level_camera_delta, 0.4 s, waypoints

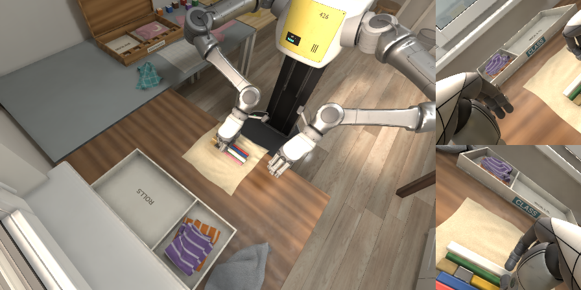R 85 740 486, 0 100 -1, -70 -1 -71, 1, tips 18 38 122, 19 62 123, 7 49 67, -11 46 60. L 262 670 377, -7 100 -6, 78 9 62, 60, tips 12 -12 134, 25 -88 135, 6 -89 135, -12 -90 131. Base. Camera 774, 5 83 56, 100 -6 0

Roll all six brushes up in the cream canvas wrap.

R509508511500501500499t500506498i500496498m500500500r500499500 L500500500500500500499t500500500i500500500m500500500r500500500 B500500500
